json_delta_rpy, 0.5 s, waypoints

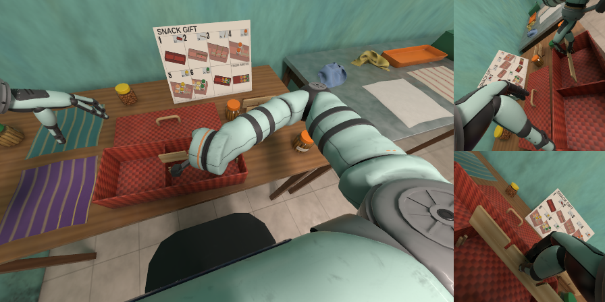R 387 -32 137, 9 1 -100, 100 1 9, 0, tips 14 33 104, 17 43 105, 4 42 105. L 450 223 252, 0 0 -100, -57 82 0, 81, tips 13 10 103, 18 -89 104, 3 -90 105. Base. Head -17 52. Camera 134 -21 543, 48 -18 -86, -29 -96 4

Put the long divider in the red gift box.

{"right": {"position": {"x": -0.2, "y": -2.5, "z": -13.4}, "thumb": {"thumb_x": 4.4, "thumb_y": 33.7, "thumb_z": -20.6}, "index": {"index_x": -1.8, "index_y": -22.6, "index_z": -13.4}, "middle": {"middle_x": 0.8, "middle_y": -14.2, "middle_z": -8.9}}, "left": {"position": {"x": 0.1, "y": 0.1, "z": -0.1}, "rotation": {"roll": 0.1, "pitch": 0.0, "yaw": 0.0}, "thumb": {"thumb_x": -0.1, "thumb_y": -0.1, "thumb_z": 0.0}, "index": {"index_x": 0.1, "index_y": 0.1, "index_z": 0.0}, "middle": {"middle_x": 0.0, "middle_y": 0.1, "middle_z": 0.0}}, "base": {"forward": -0.1, "left": -0.9, "turn_left": 0.0}, "head": {"pan": 0.5, "tilt": 0.0}}
